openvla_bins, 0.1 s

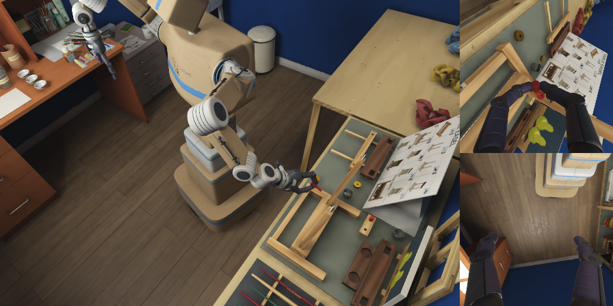R -519 -360 1300, 7 61 79, 63 59 -51, 126, tips 0 -74 146, 0 74 147. L 299 114 1107, 82 17 54, 47 -73 -50, 8, tips 0 12 145, 0 -13 146. Base. Camera 1100, -6 -61 -79

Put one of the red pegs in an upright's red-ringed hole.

128 128 128 128 128 128 255 128 128 128 128 128 128 132 130 128 119 124 122 0 128 128 128 128 128 128 128 128 128
